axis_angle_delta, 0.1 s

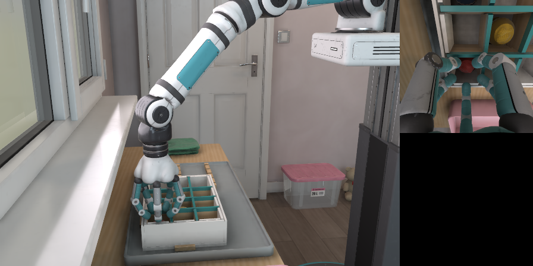R 635 348 822, 0 0 -100, -68 73 0, 41, tips 0 -28 146, 27 -9 146, 17 23 146, -17 23 146, -26 -8 147. Base. Camera 512 1178 1256, 2 -96 -27, -100 -2 -1

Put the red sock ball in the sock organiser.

position: 0.1 0.0 0.9; gripper: 4.1; index: 0.0 0.0 0.0; middle: 0.0 0.0 0.0; ring: 0.0 0.0 0.0; little: -0.5 -0.3 0.0
base: 0.0 0.0 0.0
